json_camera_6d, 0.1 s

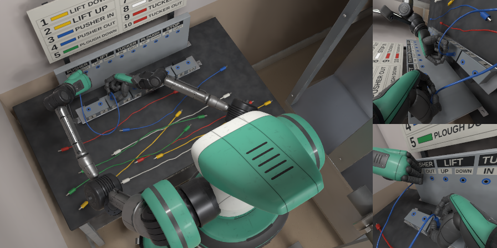R -295 -109 1569, -61 69 39, -65 -72 25, 6, tips 18 32 106, 18 63 108, 6 44 68, -10 41 60, -21 40 54. L -407 -152 1509, -43 -22 87, -84 44 -31, 0, tips 19 -36 106, 20 -52 106, 6 -44 71, -10 -40 64, -21 -39 57. Base. Camera 1492, 7 -40 -91
{"right": {"position": [-0.295, -0.109, 1.569], "rotation": [-0.453, 0.102, -0.886, -0.648, -0.720, 0.248], "gripper": 0.006, "thumb": [0.018, 0.032, 0.106], "index": [0.018, 0.063, 0.108], "middle": [0.006, 0.044, 0.068], "ring": [-0.010, 0.041, 0.060], "little": [-0.021, 0.040, 0.054]}, "left": {"position": [-0.407, -0.152, 1.509], "rotation": [0.317, 0.870, 0.377, -0.844, 0.440, -0.306], "gripper": 0.000, "thumb": [0.019, -0.036, 0.106], "index": [0.020, -0.052, 0.106], "middle": [0.006, -0.044, 0.071], "ring": [-0.010, -0.040, 0.064], "little": [-0.021, -0.039, 0.057]}, "base": [0.000, 0.000, 0.000]}

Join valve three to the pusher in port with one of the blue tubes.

{"right": {"position": [-0.296, -0.111, 1.569], "rotation": [-0.454, 0.100, -0.885, -0.648, -0.719, 0.251], "gripper": 0.007, "thumb": [0.018, 0.032, 0.106], "index": [0.018, 0.062, 0.108], "middle": [0.006, 0.044, 0.073], "ring": [-0.010, 0.041, 0.062], "little": [-0.021, 0.039, 0.058]}, "left": {"position": [-0.413, -0.161, 1.513], "rotation": [0.317, 0.869, 0.380, -0.843, 0.442, -0.306], "gripper": 0.000, "thumb": [0.019, -0.043, 0.103], "index": [0.020, -0.047, 0.105], "middle": [0.006, -0.044, 0.070], "ring": [-0.010, -0.040, 0.063], "little": [-0.021, -0.040, 0.056]}, "base": [0.000, 0.000, 0.000]}
